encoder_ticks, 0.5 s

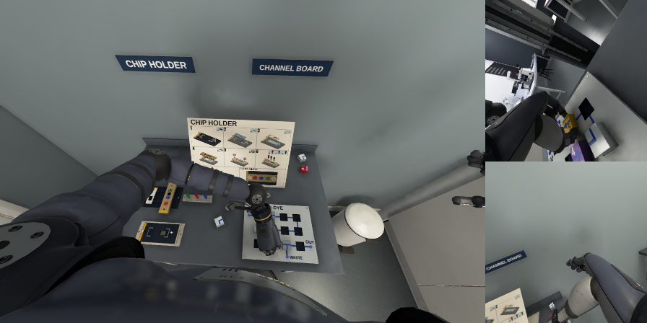R joints -2 24 63 133 83 -88 38, 377 -391 411, 51 72 -47, 86 -47 22, 96, tips 15 -12 123, 21 106 124, 4 106 125, -13 107 122, -28 104 102. L joints 55 19 -104 99 97 -51 -114, 251 -67 28, 6 -45 -89, 99 14 -1, 14, tips 16 -27 124, 15 -68 125, 6 -45 63, -10 -42 56, -22 -42 51. Torso joints 847. Base. Head 12 54. Camera 121 16 698, 57 12 -81, 21 -98 0
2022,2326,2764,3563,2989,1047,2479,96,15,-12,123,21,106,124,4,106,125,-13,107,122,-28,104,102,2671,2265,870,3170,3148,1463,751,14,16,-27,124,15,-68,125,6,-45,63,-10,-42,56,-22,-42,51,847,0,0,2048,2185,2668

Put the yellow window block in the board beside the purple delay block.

2022,2326,2764,3563,2988,1047,2479,96,15,-12,123,21,106,124,4,106,125,-13,107,122,-28,104,102,2671,2264,869,3168,3146,1463,752,21,15,-22,124,15,-72,125,6,-45,63,-11,-43,56,-22,-42,51,847,0,0,2048,2184,2667
